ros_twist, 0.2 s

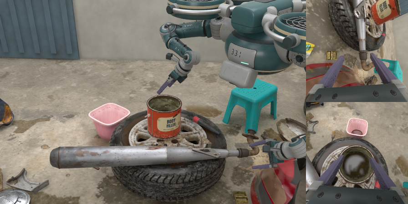R 234 -323 410, 14 -57 -81, -97 -24 0, 80. L 164 149 254, -6 -75 -65, -43 -57 70, 80. Camera 1178 694 1137, -56 -66 -50, -76 65 0

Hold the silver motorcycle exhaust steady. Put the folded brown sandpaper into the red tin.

finished: true
